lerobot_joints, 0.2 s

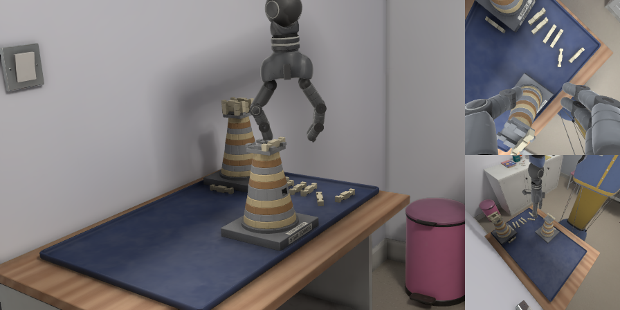R joints 109 38 -115 120 -72 7 -41, 648 -169 198, 0 -1 -100, -85 -53 1, 73, tips 0 -49 176, 15 47 178, -15 47 178. Torso joints 704. Base. Camera -23 945 515, 58 -77 -27, -81 -58 -7
{"j1.pos": 109.3, "j2.pos": 37.6, "j3.pos": -114.7, "j4.pos": 120.4, "j5.pos": -72.1, "j6.pos": 6.7, "j7.pos": -41.5, "grip.pos": 48, "thumb_x.pos": 0.0, "thumb_y.pos": -48.5, "thumb_z.pos": 176.5, "index_x.pos": 15.2, "index_y.pos": 47.3, "index_z.pos": 178.1, "middle_x.pos": -15.2, "middle_y.pos": 47.1, "middle_z.pos": 178.2, "t1.pos": 703.6, "forward.pos": 0.0, "left.pos": 0.0, "turn_left.pos": 0.0}

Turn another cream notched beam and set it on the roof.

{"j1.pos": 107.9, "j2.pos": 38.8, "j3.pos": -114.7, "j4.pos": 120.5, "j5.pos": -72.2, "j6.pos": 5.4, "j7.pos": -33.9, "grip.pos": 49, "thumb_x.pos": 0.0, "thumb_y.pos": -48.9, "thumb_z.pos": 176.5, "index_x.pos": 15.2, "index_y.pos": 47.7, "index_z.pos": 178.2, "middle_x.pos": -15.2, "middle_y.pos": 48.0, "middle_z.pos": 178.2, "t1.pos": 703.6, "forward.pos": 0.2, "left.pos": 0.2, "turn_left.pos": 0.0}
